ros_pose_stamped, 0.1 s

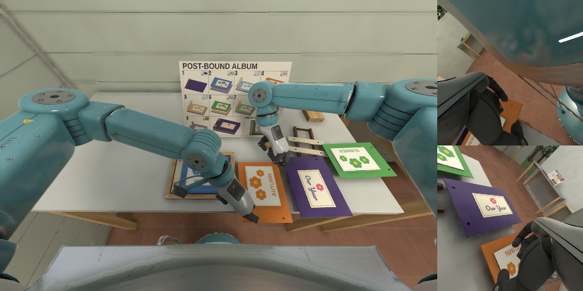R 405 -179 920, -2 4 -100, -88 -48 0, 29, tips 16 16 107, 16 77 108, 6 44 74. L 233 -45 921, 0 0 -100, 56 83 0, 29, tips 16 -16 107, 16 -77 108, 6 -44 74. Base. Head 0 54. Camera 137 0 1362, 58 0 -81, 0 -100 0
right_pose: {position: {x: 0.4050, y: -0.1789, z: 0.9202}, orientation: {x: -0.860, y: 0.510, z: 0.019, w: 0.012}}
right_gripper: {position: 0.0293}
right_thumb: {thumb_x: 0.0156, thumb_y: 0.0160, thumb_z: 0.1072}
right_index: {index_x: 0.0163, index_y: 0.0772, index_z: 0.1077}
right_middle: {middle_x: 0.0064, middle_y: 0.0435, middle_z: 0.0739}
left_pose: {position: {x: 0.2327, y: -0.0450, z: 0.9210}, orientation: {x: 0.291, y: 0.957, z: 0.002, w: 0.000}}
left_gripper: {position: 0.0291}
left_thumb: {thumb_x: 0.0162, thumb_y: -0.0164, thumb_z: 0.1067}
left_index: {index_x: 0.0159, index_y: -0.0775, index_z: 0.1076}
left_middle: {middle_x: 0.0063, middle_y: -0.0436, middle_z: 0.0740}
base: {forward: 0.0000, left: 0.0000, turn_left: 0.000}
head: {pan: 0.001, tilt: 0.948}

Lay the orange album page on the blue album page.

right_pose: {position: {x: 0.4075, y: -0.2102, z: 0.9208}, orientation: {x: -0.905, y: 0.425, z: 0.005, w: 0.002}}
right_thumb: {thumb_x: 0.0152, thumb_y: 0.0159, thumb_z: 0.1070}
right_index: {index_x: 0.0162, index_y: 0.0768, index_z: 0.1069}
right_middle: {middle_x: 0.0065, middle_y: 0.0435, middle_z: 0.0740}
left_pose: {position: {x: 0.2146, y: -0.0668, z: 0.9205}, orientation: {x: 0.360, y: 0.933, z: -0.002, w: -0.001}}
left_thumb: {thumb_x: 0.0163, thumb_y: -0.0160, thumb_z: 0.1065}
left_index: {index_x: 0.0157, index_y: -0.0776, index_z: 0.1076}
left_middle: {middle_x: 0.0063, middle_y: -0.0436, middle_z: 0.0741}
base: {forward: -0.0001, left: 0.0001, turn_left: 0.000}
